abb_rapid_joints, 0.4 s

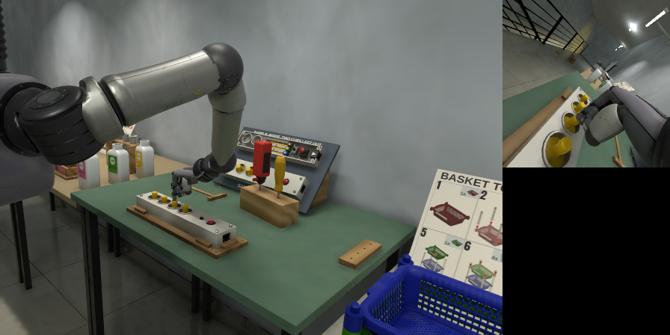R joints 120 31 19 98 -140 39 53, 472 -57 78, -2 34 -94, 20 92 33, 0, tips 18 37 68, 15 39 104, 5 37 63, -8 34 55. Torso joints 763. Base. Camera -307 -666 433, 87 42 -26, 45 -89 5
MoveAbsJ [119.7,30.7,18.7,97.6,-139.8,39.4,52.7], vmax, fine, tool0;
g_MoveTo 0.0;
Set_thumb [17.9,37.2,67.6];
Set_index [14.7,39.2,104.3];
Set_middle [5.2,36.8,62.8];
Set_ring [-8.3,34.0,55.4];
Set_torso [763.0];
Set_base [0.0,0.0,0.0];

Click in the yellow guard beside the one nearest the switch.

MoveAbsJ [117.8,30.5,19.2,96.4,-139.5,39.4,51.7], vmax, fine, tool0;
Set_thumb [17.4,37.3,67.9];
Set_index [14.8,40.5,104.2];
Set_middle [5.3,36.7,63.4];
Set_ring [-8.1,33.3,55.6];
